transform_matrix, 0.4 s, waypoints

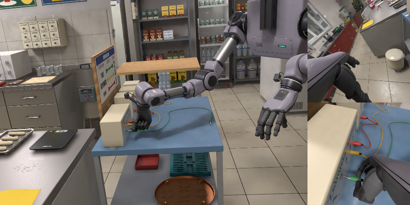R 647 -312 41, 56 8 -83, -64 -60 -49, 2, tips 16 34 108, 22 55 110, 5 46 62, -12 44 56, -28 40 51. L 412 290 186, 0 0 -100, -100 0 0, 96, tips 15 12 123, 26 -105 124, 5 -106 125, -16 -106 122, -40 -102 103. Base. Camera 1168 897 596, -45 -84 -30, -87 49 -9
right matrix: 0.534 -0.636 0.557 0.647 -0.797 -0.598 0.081 -0.312 0.281 -0.487 -0.827 0.041; gripper: 0.002; thumb: 0.016 0.034 0.108; index: 0.022 0.055 0.110; middle: 0.005 0.046 0.062; ring: -0.012 0.044 0.056; little: -0.028 0.040 0.051
left matrix: 0.000 -1.000 -0.001 0.412 -1.000 0.000 0.000 0.290 0.000 0.001 -1.000 0.186; gripper: 0.096; thumb: 0.015 0.012 0.123; index: 0.026 -0.105 0.124; middle: 0.005 -0.106 0.125; ring: -0.016 -0.106 0.122; little: -0.040 -0.102 0.103
base: 0.000 0.000 0.000

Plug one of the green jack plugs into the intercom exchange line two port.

right matrix: 0.496 -0.677 0.544 0.672 -0.830 -0.554 0.066 -0.328 0.257 -0.484 -0.836 0.045; gripper: 0.000; thumb: 0.021 0.053 0.098; index: 0.021 0.038 0.098; ring: -0.012 0.043 0.056
left matrix: -0.001 -1.000 -0.001 0.412 -1.000 0.001 0.000 0.289 0.000 0.001 -1.000 0.186
